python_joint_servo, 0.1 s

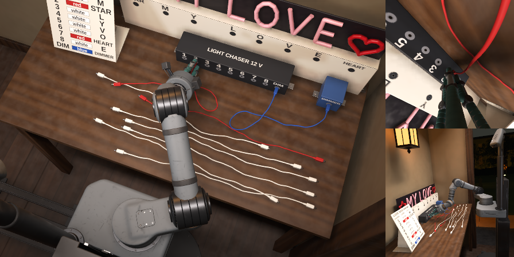R joints 58 -89 56 109 50 -52 94, 694 64 54, 84 3 -54, -54 -1 -84, 16. Torso joints 740. Base. Camera -74 -238 1522, 34 14 -93, 35 -94 -1
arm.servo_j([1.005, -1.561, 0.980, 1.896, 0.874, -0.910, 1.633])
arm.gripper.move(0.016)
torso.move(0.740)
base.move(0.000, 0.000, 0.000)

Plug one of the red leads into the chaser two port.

arm.servo_j([1.006, -1.566, 0.977, 1.901, 0.877, -0.911, 1.634])
arm.gripper.move(0.031)
